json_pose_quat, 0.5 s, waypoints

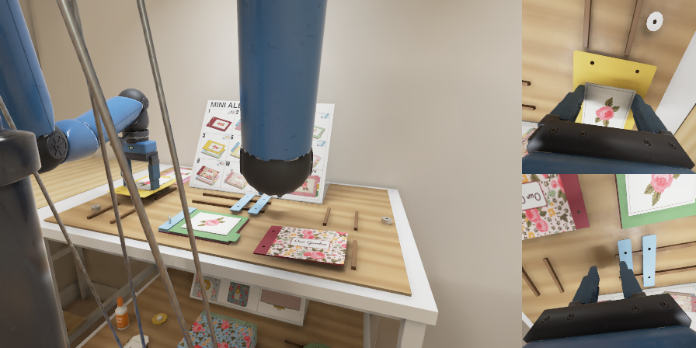R 456 -106 68, 0 0 -100, 1 100 0, 38. L 442 276 48, 0 0 -100, 3 100 0, 84. Base. Camera -222 -291 316, 92 29 -28, 30 -95 1
{"right": {"position": [0.456, -0.106, 0.068], "rotation": [0.001, 0.004, 1.000, -0.001], "gripper": 0.038}, "left": {"position": [0.442, 0.276, 0.048], "rotation": [0.001, 0.013, 1.000, 0.000], "gripper": 0.084}, "base": [0.000, 0.000, 0.000]}

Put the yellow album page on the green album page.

{"right": {"position": [0.456, -0.106, 0.069]}, "left": {"position": [0.403, 0.180, 0.069], "rotation": [0.002, 0.294, 0.956, 0.002], "gripper": 0.074}}
